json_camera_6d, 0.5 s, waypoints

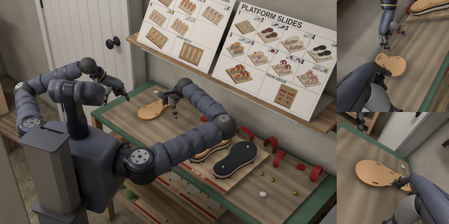R 10 -12 1915, -1 77 63, -43 -57 70, 94, tips 15 -7 125, 24 101 126, 7 101 125, -10 41 66, -21 39 60. L -234 -50 1881, 1 81 59, -96 18 -23, 63, tips 15 6 124, 15 -100 125, 6 -43 74, -10 -41 66, -22 -39 60. Base. Camera 1991, -1 -81 -59
{"right": {"position": [0.010, -0.012, 1.915], "rotation": [-0.901, 0.271, -0.339, -0.433, -0.572, 0.696], "gripper": 0.094, "thumb": [0.015, -0.007, 0.125], "index": [0.024, 0.101, 0.126], "middle": [0.007, 0.101, 0.125], "ring": [-0.010, 0.041, 0.066], "little": [-0.021, 0.039, 0.060]}, "left": {"position": [-0.234, -0.050, 1.881], "rotation": [0.295, 0.562, -0.772, -0.955, 0.185, -0.230], "gripper": 0.063, "thumb": [0.015, 0.006, 0.124], "index": [0.015, -0.100, 0.125], "middle": [0.006, -0.043, 0.074], "ring": [-0.010, -0.041, 0.066], "little": [-0.022, -0.039, 0.060]}, "base": [0.000, 0.000, 0.000]}

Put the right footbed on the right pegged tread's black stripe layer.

{"right": {"position": [-0.058, -0.061, 1.994], "rotation": [-0.672, 0.448, -0.590, -0.741, -0.393, 0.545], "gripper": 0.094, "thumb": [0.015, -0.007, 0.125], "index": [0.024, 0.101, 0.126], "middle": [0.007, 0.101, 0.126], "ring": [-0.010, 0.041, 0.065], "little": [-0.021, 0.039, 0.060]}, "left": {"position": [-0.234, -0.050, 1.881], "rotation": [0.295, 0.562, -0.773, -0.955, 0.185, -0.230], "gripper": 0.063, "thumb": [0.015, 0.007, 0.124], "index": [0.015, -0.100, 0.126], "middle": [0.006, -0.044, 0.074], "ring": [-0.010, -0.041, 0.066], "little": [-0.021, -0.039, 0.060]}, "base": [0.000, 0.000, 0.000]}
